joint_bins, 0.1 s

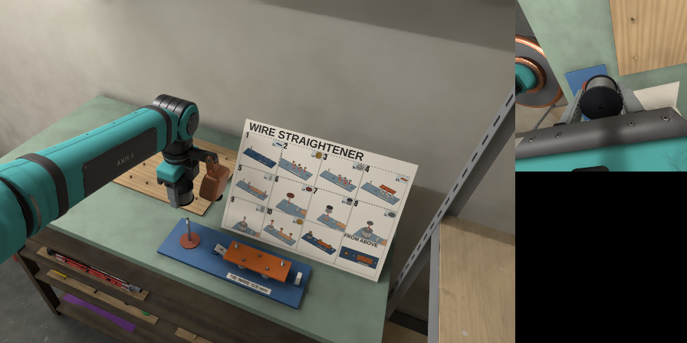R joints 21 -4 108 0 76 90, 573 -197 126, 0 1 -100, 93 -37 0, 58. Camera -41 -347 763, 74 -4 -67, 1 -100 7

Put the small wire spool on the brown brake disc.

131 126 131 128 128 125 111
